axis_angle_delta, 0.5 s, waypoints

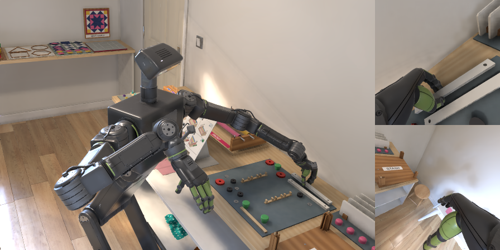R 402 -269 1171, 0 0 -100, 100 -8 0, 96, tips 15 -12 123, 21 106 124, 4 106 125, -13 107 122, -28 104 102. L 568 561 832, 0 -1 -100, -48 -88 1, 16, tips 16 -30 124, 24 -60 126, 7 -60 125, -10 -40 59, -21 -40 53. Base. Camera 838 -1066 1857, -46 77 -44, 84 53 6

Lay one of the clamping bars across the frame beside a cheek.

right position: 0.0 0.0 0.0; thumb: 0.0 0.0 0.0
left position: -2.6 2.2 8.4; gripper: 0.1; thumb: 0.1 -1.2 -0.4; index: -0.1 0.4 -0.1; middle: 0.0 0.7 -0.3; ring: 0.0 -0.1 -0.2; little: 0.0 -0.1 -0.1
base: 0.0 0.0 0.0
